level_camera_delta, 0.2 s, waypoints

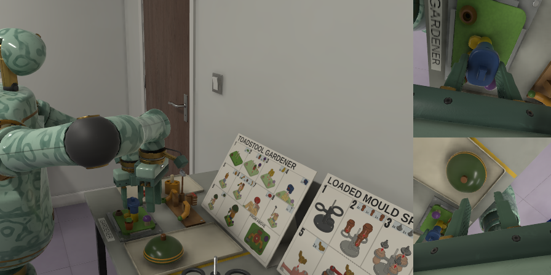R -131 458 924, 0 100 1, -23 1 -97, 37. L -237 580 1170, 0 100 -3, 89 2 45, 41. Base. Camera 654, 0 29 96, 100 -1 0

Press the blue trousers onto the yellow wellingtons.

R500500500 L501496502500500501490 B500500500
